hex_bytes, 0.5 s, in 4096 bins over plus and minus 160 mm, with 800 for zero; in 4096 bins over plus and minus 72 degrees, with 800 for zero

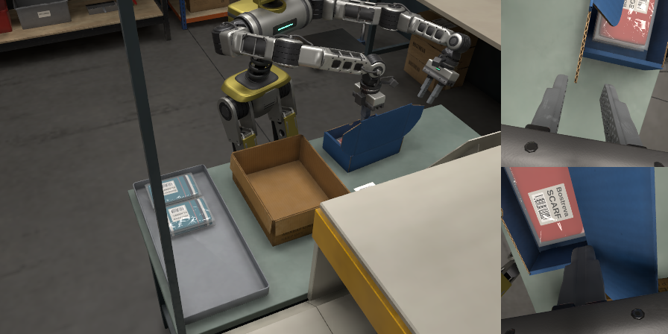R 396 1007 1396, 1 100 0, 47 0 -88, 0. L 622 970 1477, -37 91 -20, -48 0 88, 35. Base. Camera 1200, 0 66 75, 100 0 0

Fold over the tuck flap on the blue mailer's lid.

8027B47B2800800800FFF800800800800800800AFA800800800
